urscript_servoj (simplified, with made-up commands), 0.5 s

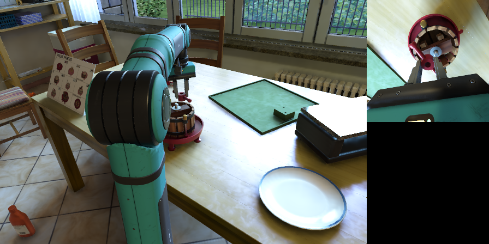R joints -50 0 97 0 82 -18, 450 458 983, 1 0 -100, -93 37 -1, 29. Camera -28 -317 1431, 44 72 -54, 83 -56 -6
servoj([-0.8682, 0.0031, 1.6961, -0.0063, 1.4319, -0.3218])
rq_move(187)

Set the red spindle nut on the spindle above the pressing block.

servoj([-0.9056, -0.0134, 1.7163, -0.0001, 1.4330, -0.3821])
rq_move(208)
